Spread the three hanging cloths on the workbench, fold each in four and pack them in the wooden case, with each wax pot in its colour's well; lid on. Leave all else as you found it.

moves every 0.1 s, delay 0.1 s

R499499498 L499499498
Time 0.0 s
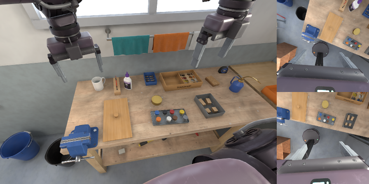C547 R557555339500600500589500546110e591491271 L455569338500600500589500546110e437498261 E473547

B503500497
B509499490
B519497481
B528495473
B535493465
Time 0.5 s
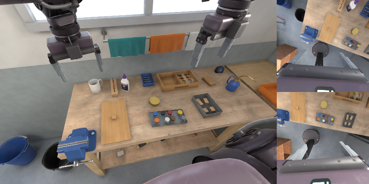C547 R556555340500600500589500546110e590491273 L454569339500600500589500546110e437499261 E473547

L500502503 B540492460
B543492456
B544492455
B543492456
B540492460
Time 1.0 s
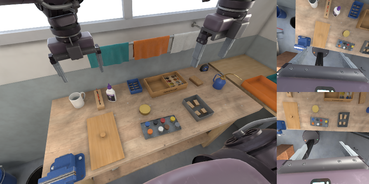C547 R557555339500600500589501546110e591491270 L455569337500600500589500546110e437498260 E473547

B534493465
R500499497 L499499497 B528495471
B520497479
B511498489
hold
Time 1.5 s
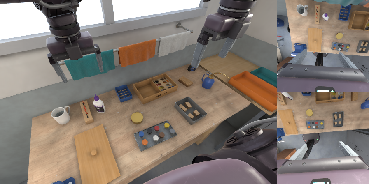C547 R557556338499600499589501546110e592491268 L455569337500600500589500546110e437498259 E473547

hold
hold
hold
hold
hold
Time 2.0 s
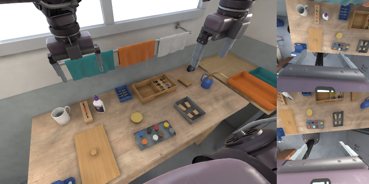C547 R557555340499600500589500546110e591491272 L454569338500600500589500546110e437498262 E473547

hold
hold
hold
L500499495
R500502498e498503504 L499503497e504506503
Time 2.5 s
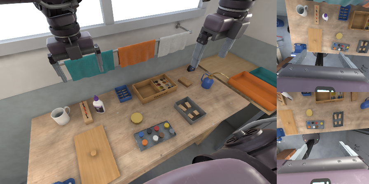C547 R557555339500600500589501546110e591491271 L455569337500600500589500546110e437498261 E473547

R499510500e498509504 L499510499e504512503
R499517500e498516504 L499517500e503519503
R499522499e500521504 L500523500e501523503
R499526498e503524504 L500527498e498525503
R500523497e501522503 L499523497e500523502
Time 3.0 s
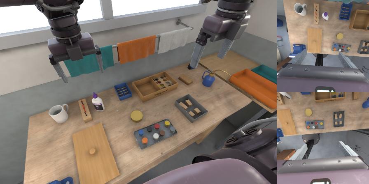C547 R556557339500600500589500546110e592491271 L455571338500600500589500546110e436499261 E473547

R500520497e499520503 L499520497e502522502
R499519497e498519503 L500519497e503522502
R499518498e498519503 L500519497e503522502
R499519499e498519503 L499519498e503522502
R500520499e499520503 L499519499e503522502
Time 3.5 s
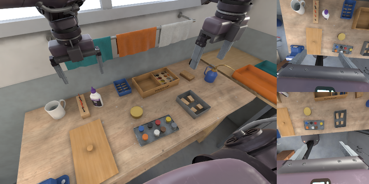C547 R556557340499600500589501546110e592491272 L455571338500600500589500546110e436499262 E473547

R500520498e499520503 L499520498e503522502
R499517498e497519502 L500518498e503521502
R499512497e494516501 L500513497e506519501
Re495509501 Le506511501
R500500498
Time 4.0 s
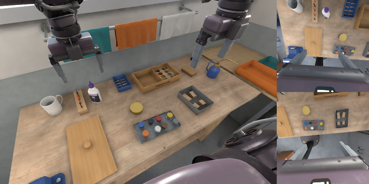C547 R556555339499600500589501546110e591490271 L455568338500600500589500546110e437498261 E473547

L499500498
hold
hold
hold
L500501498500501500500
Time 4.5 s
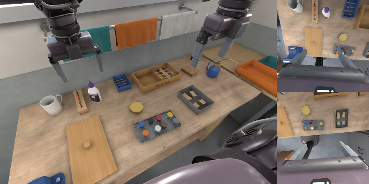C547 R557555340500600500589501546110e591491271 L454569338500600500589500546110e437498261 E473547

L501503498500503499500
L504508498500507497500
L507513499499512495500
L509517499500516493500
L512520500501520491500e483515510
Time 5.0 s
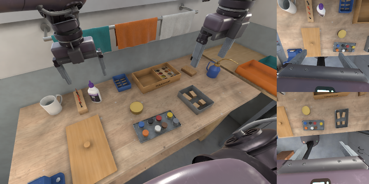C547 R557555340499600500589501546110e591491271 L458575338507600499595494529110e433501263 E473547

L515522499502523490500e480520512
L519524499503526488500e479522511
L523525499505528485500e477524509
L526523499508530483500e473528507
L527520498512530481500e471533507
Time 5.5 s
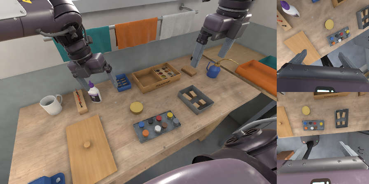C547 R557555339499600500589501546110e591491271 L469588339531595497593470478110e420513267 E473547

L528517499516530480500e469537505
L529513501520529479500e470540502
L527507502523527478500e471543499
L523501504527524478500e471546495
L517495507532520479500e470547489
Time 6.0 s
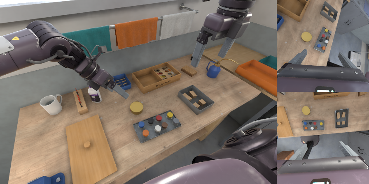C547 R557555339499600500589501546110e591491271 L484594340566575506550462422110e403535267 E473547

L510490509535516481500e472547485
L501486511537511483500e475549481
L491484514539505486500e477548476
L481483515540500490500e480546471
L471483515539495494500e483543467
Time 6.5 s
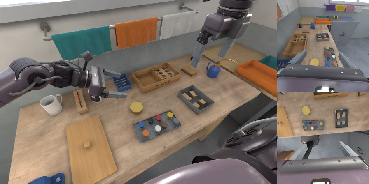C547 R557555340499600500589501546110e591491271 L483587348585539535531516406110e389561254 E473547

L461485513538491498500e486540465
L454487511536488503500e488535461
L448489508533485507500e491529461
L444491504530483510500e493524461
L443494500527482513500e495520461
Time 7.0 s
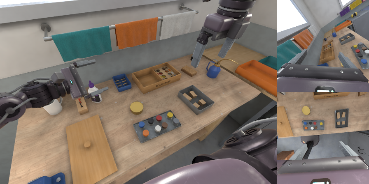C547 R557555340499600500589501546110e592491272 L457580354570511571544571445110e383578233 E473547

L444496496524482516500e496515462
L446497493520482517500e498511465
L449498491517482518500e499508467
L454498489514484518500e499504471
L459498488511486518500e499501473
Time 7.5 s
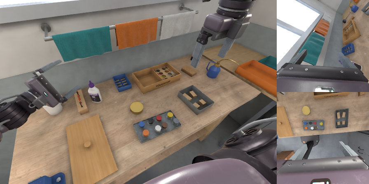C547 R557555340500600500589501546110e592491272 L428579351541500591526596489110e381583213 E473547

L464497488509487517500e500500477
L470498488507488515500e501499481
L476498489505490512500e501499485
L482498491503493510500e500499489
L486498493502495508500e500499492
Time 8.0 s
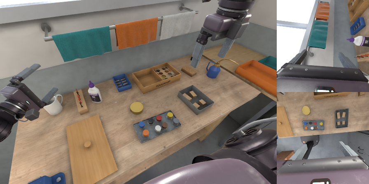C547 R557555340500600500589501546110e591491272 L412578345523497597500600503110e381582203 E473547

L491498495502496505500
L497499497501498503500
L500499498
hold
hold
hold
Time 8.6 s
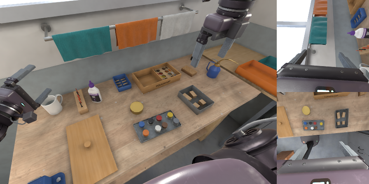C547 R557555340500600500589500546110e591491272 L409578344519497598494600504110e381581201 E473547

hold
L501499498
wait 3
R501500499
R502502500
R503505501500499500500
R504509503500498500500
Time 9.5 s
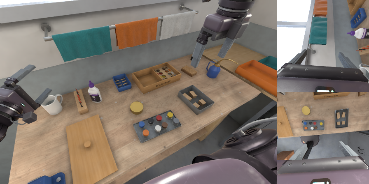C547 R557556340500600500589500546110e592491273 L410578344519497598494600504110e381581201 E473547

R506512504500498501500e509508510
R507516505500498501500e513512512
R508519506501497501500e514514513
R508523507501496501500e514515513
R506526508501495501500e515518515
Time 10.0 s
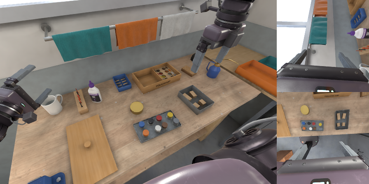C547 R560565344498600500586501550110e599498278 L410578344519497598494600504110e381581201 E473547

R505529508501495502500e516521517
R503532509501494502500e516525518
R501535509501494502500e516528519
R498538508501493503500e517532519
R495540507502492504500e516535519
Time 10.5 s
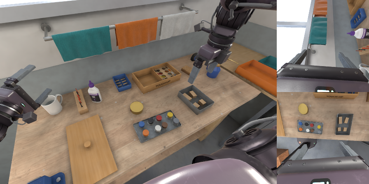C547 R562583349494600501580504559110e608512287 L410578344519497598494600504110e381581201 E473547

R491542506503492504500e514539519 L500499498
R486543506503492505500e511541519
R482545504503492505500e509543518
R478545502503492505500e506547518
R472544500504491506500e502549517
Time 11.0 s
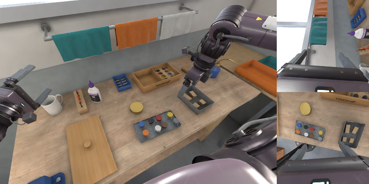C547 R554608353485599504569508572110e614536297 L409578343519497598494600504110e381581200 E473547

R468543497504491506500e500552515
R464541493504492506500
R460539491505492506500
R457536489505492506500
R454531486505492507500
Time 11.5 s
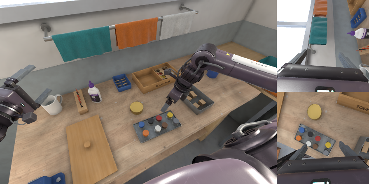C547 R534631351473596507556509583110e612565303 L410578343519497598494600504110e381581200 E473547

R451526484505493507500e482550504
R449523482505494507500e477552502
R449518481505494506500e475548501
R449513479505494506500e473544498
R450508478505495507500e471541496
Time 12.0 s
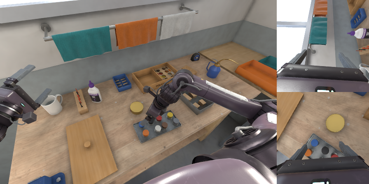C547 R507644342460591512543507590110e600591303 L410578343519497598494600504110e381581200 E473547

R451504477505496507500e471537494
R454501477505496506500e469534493
R456497478504496505500e469530493
R459494478504497505500e470526492
R463491480504498505500e472523491
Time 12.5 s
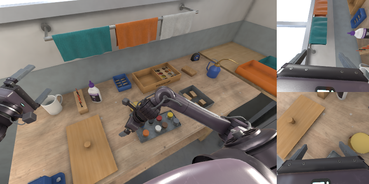C547 R481646330449585515535504594110e584609300 L410578343519497598494600504110e381581200 E473547

R467490480503498505500e473520491
R470489482503498505500e475517491
R474489483503498504500e477514492
R478489485502499503500e479511493
R481489488502499503500e481509493
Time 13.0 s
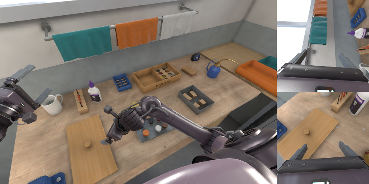C547 R464640320442579518532501595110e571617295 L410578343519497598494600504110e381581201 E473547

R485491490501499503500e485507494
R490492491501500502500e488505496
R493494494501500501500e491504498
R496496497e495503500
R499498498500500501500e498501499
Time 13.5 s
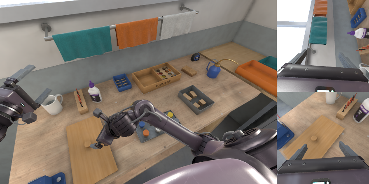C547 R456636316439577520531500595110e565620293 L410578343519497598494600504110e382581201 E473547

hold
hold
hold
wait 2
R503499499
hold
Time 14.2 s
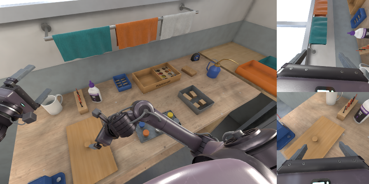C547 R456636315439577520531500595110e565620292 L410578343519497598494600504110e382581201 E473547

hold
hold
R495501496500500498460
R488504492499499495460
R482508489498499493460e463497517
R478512486497500491500e460489526
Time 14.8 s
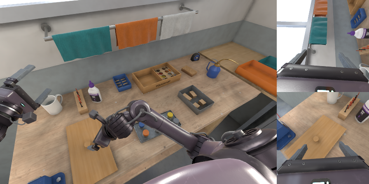C547 R453637313442580518530500595105e555620295 L410577343519497598494600504110e381581201 E473547

R479518486496500490465e462483529
R482522489497500490500e469480530
R486525495498500494500e485484522
R488526501499500498500e500493510
R493522504
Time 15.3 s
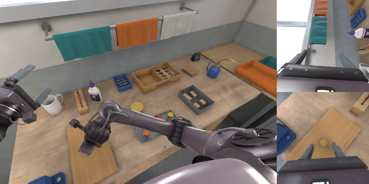C547 R442649308456588515531500595062e545613307 L410578343519497598494600504110e382581200 E473547

R496515504
R499508502
hold
hold
R501499499
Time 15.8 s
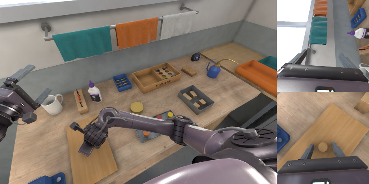C547 R440655310455588514530500595062e546613307 L410578343519497598494600504110e382581200 E473547

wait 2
R501499500500500500460
R501499500500500500460
R501499500500500500460
hold
R502499499500500500460
R502499499500500500460
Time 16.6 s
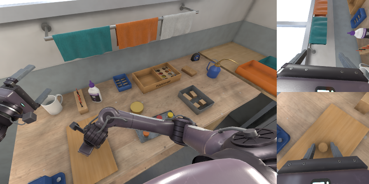C547 R440655310456588514530500595037e545613307 L410578343519497598494600504110e382581200 E473547

R501500499500500501470
hold
R501500499500500500500
hold
hold
R502490499
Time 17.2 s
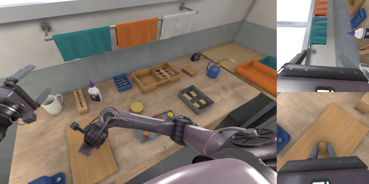C547 R440655310455588514530500595029e546613307 L410578343519497598494600504110e382581200 E473547

R503480499
R504471502e487494506
R506466502e488482520
R512466506501502500500e497465538
R524474513500504500500e514459541
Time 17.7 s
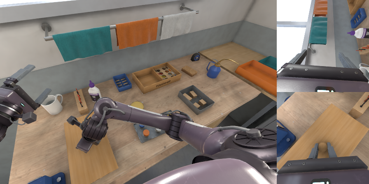C547 R444640311456588516532499595029e542605315 L410578343519497598494600504110e382581200 E473547

R535481520500505500500e530463534
R540486522500505500500e539465527
R540490522500505501500e543464521
R540493522500506501500e545463515
R540495521500508500500e542464509
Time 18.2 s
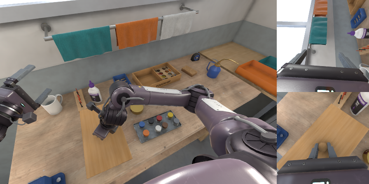C547 R463635322457588519541500591029e562585329 L410577343519497598494600504110e381581200 E473547

R540497521501512500500e537469503
R539498520501516500500e533480498
R539498520500516500500e530488493
R539498520500516500500e530491491
R539499519500517500500e528490490
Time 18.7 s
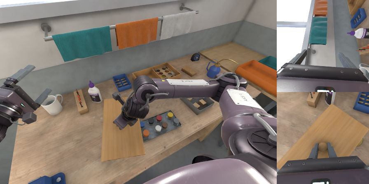C547 R484635334464588530565500576029e582574327 L410578343519497598494600504110e381581200 E473547

R539499519500517500500
R539498519500516500500
R539498518501516500500
R539498518501517500500
R539499518500517500500
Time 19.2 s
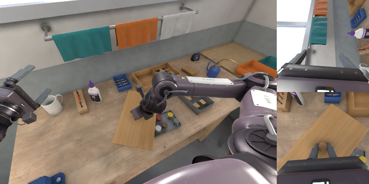C547 R505635345476588541586500551029e596568319 L410578343519497598494600504110e381581200 E473547

R539499519500516500500
R541498518500516500500
R543498515500516500500
R544498513501516500500
R545498510501516499500
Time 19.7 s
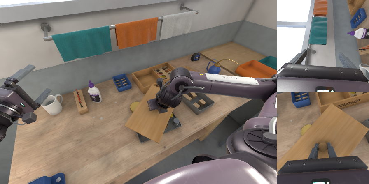C547 R528635355489588546597500522029e608561309 L410578343519497598494600504110e381581200 E473547

R545498508500516499500
R545498506500516500500
R546499504501515500500
R546499501501515500500
R546498500500515500500
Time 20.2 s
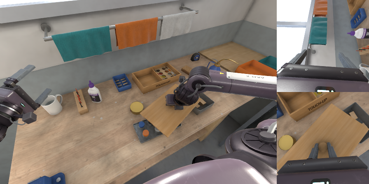C547 R553635358504588547600500492029e616551297 L410578343519497598494600504110e381581200 E473547

R546498500500515500500
R542498500500514500500e507488482
R533498499500510499500e505494486
R521498499501506499500
R510498498500503500500
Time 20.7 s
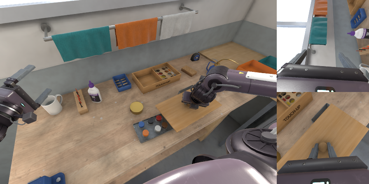C547 R573635359514588545595500470029e620544288 L409578344519497598494600504110e381581200 E473547

R502498498500501500500
hold
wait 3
R499498498
hold
R499497498
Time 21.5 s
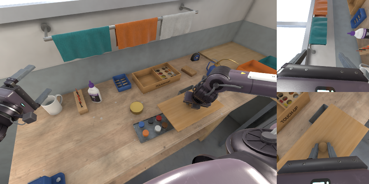C547 R573635359514588545595500470029e620544288 L409578343519497598494600504110e381581200 E473547

hold
hold
hold
B500497500
B500490500
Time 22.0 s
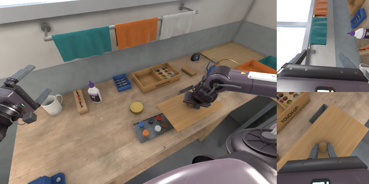C547 R573635359515588545595500470029e620544288 L410578344519497598494600504110e381581201 E473547

B500481500
L504499500500500500500 B500473499
B500465499
B500459499
B500453499
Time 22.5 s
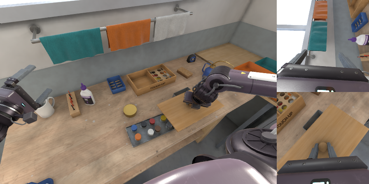C547 R574635359515588545595500470029e618544286 L410578344519497598495600504110e379581199 E473547

L500499499 B500448499
R500499499 B500444499
B500442499
B500440499
B500440499
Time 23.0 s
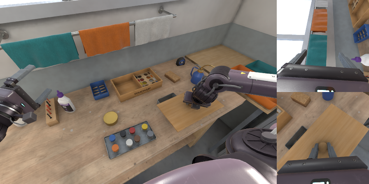C547 R573635359514588545595500470029e617544286 L409578344519497598494600504110e378581199 E473547

R500498498 B500440499
B500441498
B500444499
B500448499
B500454499
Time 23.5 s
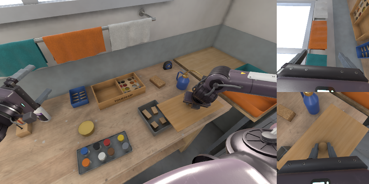C547 R573635358514588545595500470029e619544287 L409578343519497598494600504110e380581200 E473547

B500460499
B500466499
B500473500
B500481500
B500489500
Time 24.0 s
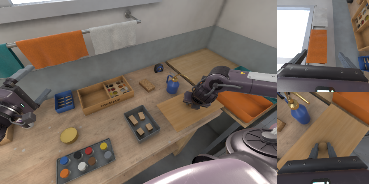C547 R572635358514588545595500470029e619544287 L409578343519497598494600504110e380581200 E473547

hold
hold
hold
hold
hold
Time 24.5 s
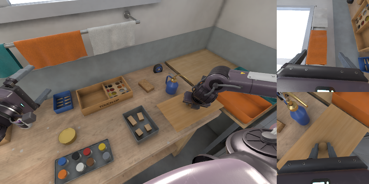C547 R573635359515588545595500470029e620544288 L409578344519497598495600504110e381581201 E473547

R501504499 L501499499
R499509499
R498515499
R497519500
R497521500
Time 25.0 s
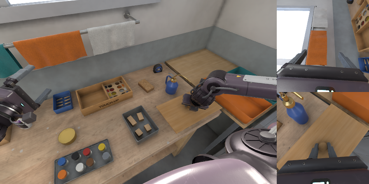C547 R572642359514588545595500470029e619546291 L409578343519497598494600504110e381581200 E473547

R498521500
R498521500500499501500
R498520500
R498515499 L500499498
R498510499
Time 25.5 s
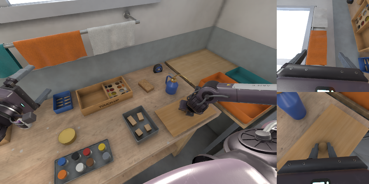C547 R571655360513588545596500471029e617550295 L409578343519497598494600504110e381581200 E473547

R499504499
R499500498
hold
hold
R500500498500500500527
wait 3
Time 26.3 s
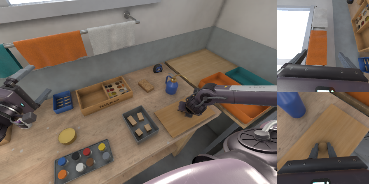C547 R571655360514588545596500471034e617551296 L409578343519497598494600504110e381581200 E473547

R500500499
hold
hold
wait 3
R500494497 L500500500503497498460
R499487495 L500501502505495496460
